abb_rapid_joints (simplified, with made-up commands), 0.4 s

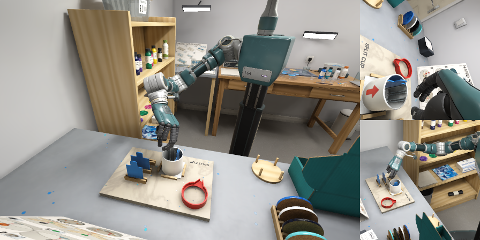R joints 47 31 -33 85 71 -68 -63, 655 -101 997, 44 4 -90, 14 98 11, 16, tips 15 31 124, 23 63 126, 6 63 125, -10 40 66, -21 39 60. Torso joints 754. Base. Camera 989 209 1363, -70 -51 -50, -60 80 3
MoveAbsJ [46.7,31.2,-32.6,85.0,70.9,-67.5,-62.8], v10, fine, tool0;
g_MoveTo 16.4;
Set_thumb [15.1,31.3,123.9];
Set_index [23.2,62.8,125.6];
Set_middle [5.9,62.6,125.5];
Set_ring [-9.6,40.2,65.5];
Set_little [-21.4,38.8,59.6];
Set_torso [753.7];
Set_base [0.0,0.0,0.0];

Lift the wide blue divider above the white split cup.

MoveAbsJ [45.7,31.2,-33.1,88.1,55.3,-63.9,-42.9], v80, fine, tool0;
g_MoveTo 16.3;
Set_thumb [15.0,32.0,123.9];
Set_index [23.3,62.0,125.6];
Set_middle [5.9,61.8,125.5];
Set_ring [-9.6,40.3,65.7];
Set_little [-21.2,38.8,59.8];
Set_base [0.1,-0.2,0.0];
